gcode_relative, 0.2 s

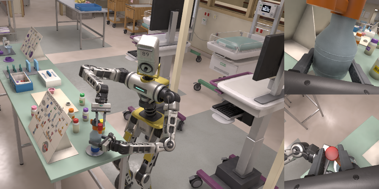R 517 54 240, 43 43 -79, 71 -70 0, 29. L 504 -6 94, 24 -97 -9, -97 -24 0, 70. Base. Camera 1434 1037 1159, -70 -54 -46, -65 76 10

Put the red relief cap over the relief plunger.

T1 G91 G1 X0.0 Y0.0 Z0.0 A0.0 B0.0 C0.0 S43.7
T2 G91 G1 X0.0 Y0.0 Z0.0 A0.0 B0.0 C0.0 S60.4
